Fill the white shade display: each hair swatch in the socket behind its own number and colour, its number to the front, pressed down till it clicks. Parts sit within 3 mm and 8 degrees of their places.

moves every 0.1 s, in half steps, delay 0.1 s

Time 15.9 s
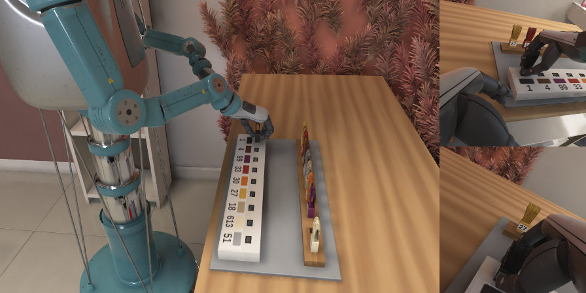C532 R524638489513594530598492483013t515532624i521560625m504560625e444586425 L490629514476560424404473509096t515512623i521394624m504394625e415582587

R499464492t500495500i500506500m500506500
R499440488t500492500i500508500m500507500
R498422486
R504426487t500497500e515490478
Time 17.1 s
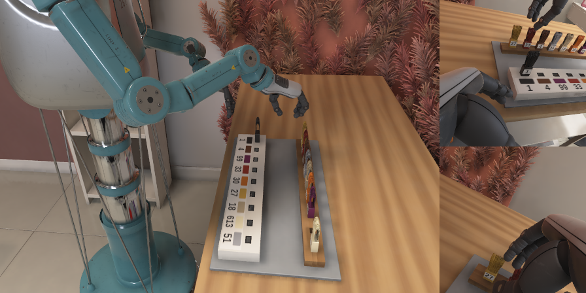C532 R549619481514594532598491483029t515525624i521568625m504569625e462577423 L490629514476560424404473509096t515512623i521394624m504394625e415582587

R539520489502502498500e523486507
R519512494
hold
hold
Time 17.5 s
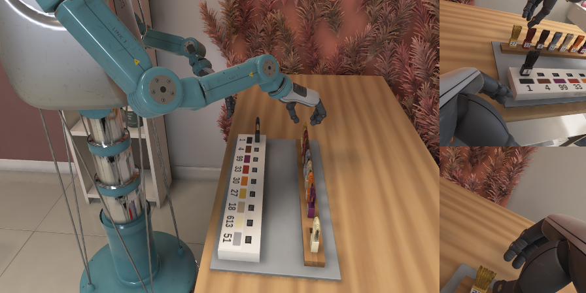C532 R556622479515594532598491482029t515525624i521568625m504569625e465575424 L490629514476560424404473509096t515512623i521394624m504394625e415582587

hold
hold
R503514506
R507532511t500503500i500498500m500498500
R508550517t501504500m500499500
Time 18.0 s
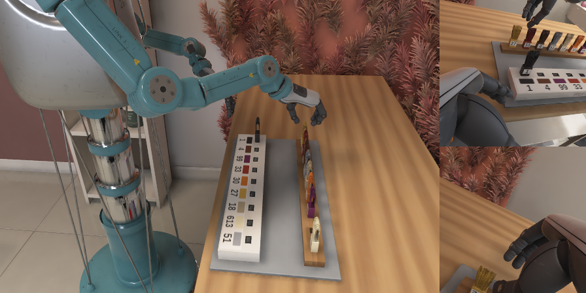C532 R556624479515594532598491482029t515525624i521568625m504569625e466575426 L490629514476560424404473509096t515512623i521394624m504394625e415582587

R509564521t501511498i499494499m500497499
R506562519t500502500i500499500m500499500
R504550516t500506498i500496499m500498499
R501536510t500498501i500500501m500499501
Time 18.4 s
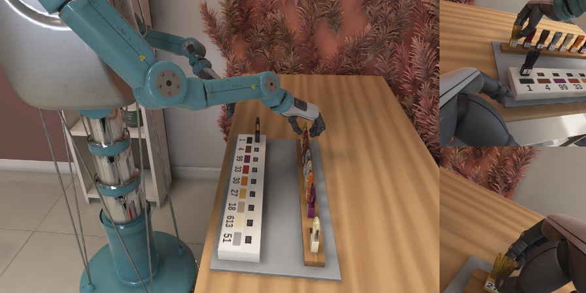C532 R558637483515594532598491482019t515532624i521565625m504566625e467574435 L490629514476560424404473509096t515512623i521394624m504394625e415582587

R501526506t500501501i500497501m500496501
R500514502i500497501
Rt500503500i500494500m500495500
Ri500497499m500499499
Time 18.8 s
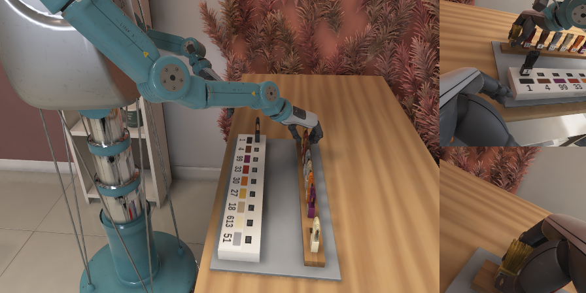C532 R558641485515594532598490482015t515532624i521561626m504563626e468574438 L490629514476560424404473509096t515512623i521394624m504394625e415582587

R500496500t501511497i500492497m500496498
R498478500t502519493i499488495m500494497
R494458499t502523491i499486494m500493497
R475442497
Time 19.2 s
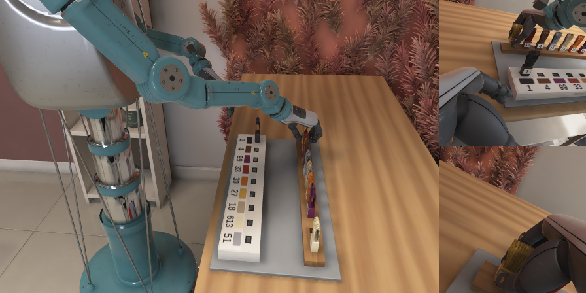C532 R558638485515593532598490482009t515535624i521559625m504560624e467575435 L490629514476560424404473509096t515512623i521394624m504394625e415582587

R457434491t502521492i499486495e471518443 L500500500
R441444475500500502500e461520432
R434462456
R439478431
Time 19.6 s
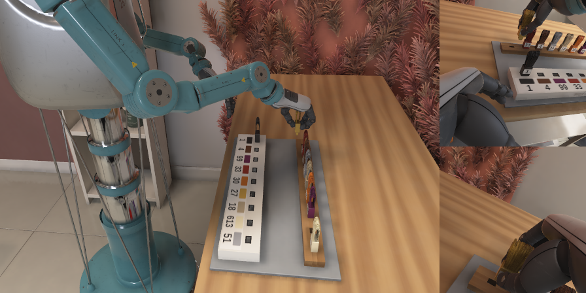C532 R548626481515594532598491482009t515536624i520559625m504560624e458579422 L490629514476560424404473509096t515512623i521394624m504394625e415582587

R451484411
R461492400500498502500
R469496397
R471498395500500502500e463470412
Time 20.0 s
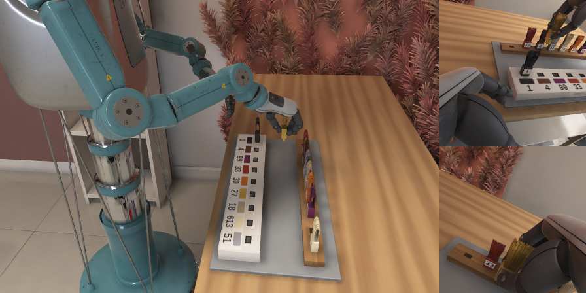C532 R538623462514594532598491482009t515536624i520559625m504560624e448578403 L490629514476560424404473509096t515512623i521394624m504394625e415582587

R471498395e463462414
R469500395e462458418
R466504401
R455508415
